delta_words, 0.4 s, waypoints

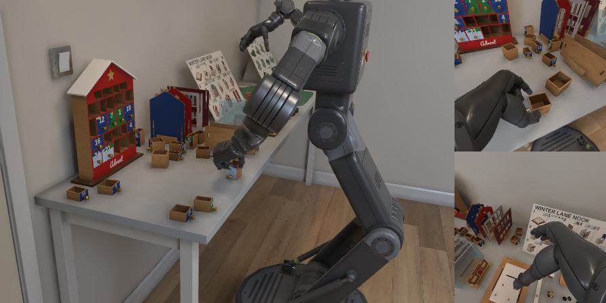R 124 249 1927, -18 86 -47, -94 0 35, 96, tips 15 -12 123, 21 106 124, 4 106 125, -13 107 122, -28 104 102. L 31 531 1298, 24 81 53, 91 0 -42, 25, tips 15 -19 124, 15 -74 125, 6 -44 74, -10 -40 66, -22 -39 59. Base. Camera 587, 1 35 94, 100 -3 0

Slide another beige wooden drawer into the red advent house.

R right 0 L down 11 away 1 tipaway 0 close 5t500498499i500504500m500500499l500500499 B500500500
